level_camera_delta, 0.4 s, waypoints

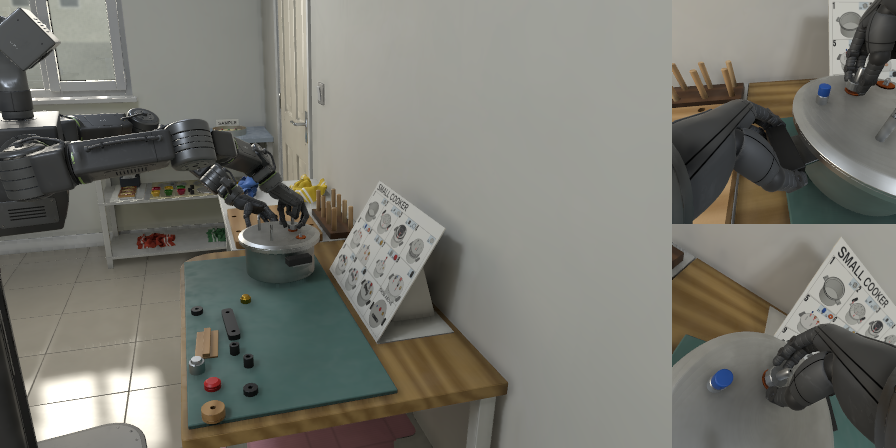R -118 486 1394, 0 100 0, 100 0 -8, 25, tips 12 20 105, 22 57 106, 6 58 105, -9 36 47, -18 35 43. L -216 533 1486, 27 77 -58, -90 -1 -43, 61, tips 13 -10 105, 18 -83 105, 3 -83 106, -10 -80 102, -23 -79 90. Base. Camera 624, 0 33 94, 100 0 0

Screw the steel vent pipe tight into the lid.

R502497502500386501511t500495500i499507499m500505500r500498507l500498504 L500500500500500500485t499495499i500503501m500500500r500499500l500500500 B500501500
